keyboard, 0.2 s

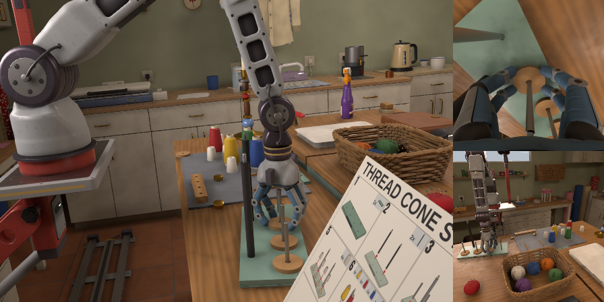R 92 423 890, 0 100 0, 85 0 -52, 37, tips 19 -26 146, 18 27 146, -18 31 146, -18 -30 146. Base. Camera 458, -2 27 96, 100 8 0

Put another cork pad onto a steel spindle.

> f2 x15 thumb 0 -3 1 index 0 5 1 middle 0 5 2 ring 0 -5 2
